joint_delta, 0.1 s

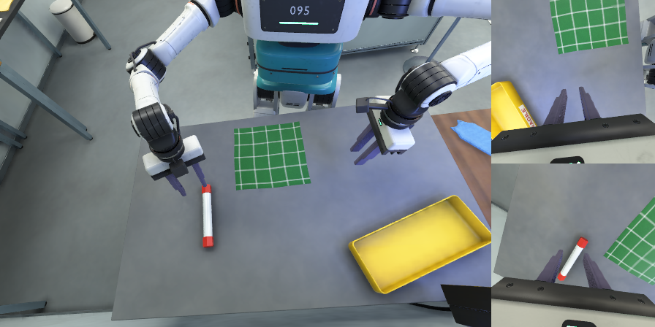R joints 76 34 -60 80 -110 102 1, 577 -227 103, 14 2 -99, -62 78 -7, 52. L joints 115 57 -112 118 -76 75 -17, 403 213 102, 3 -14 -99, -96 -27 0, 31. Torso joints 346. Base. Camera 751 37 694, -41 -20 -89, -22 97 -11

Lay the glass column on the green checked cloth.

R518439499408483487563500 L499501500501499499500500 B500500500
